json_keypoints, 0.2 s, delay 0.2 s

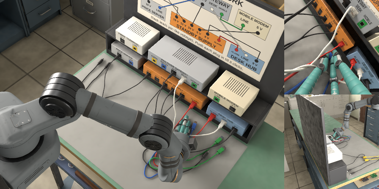R 620 -251 19, 88 35 -33, 31 12 94, 16. Base. Camera -140 -593 1257, 48 36 -80, 64 -77 4
{"arm": {"points": [515.3, -293.4, 59.3, 614.7, -253.6, 2.2, 625.9, -249.1, 36.4]}, "base": [0.0, 0.0, 0.000]}

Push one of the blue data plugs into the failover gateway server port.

{"arm": {"points": [468.6, -311.5, 65.2, 570.3, -270.8, 15.1, 576.7, -268.2, 34.3]}}
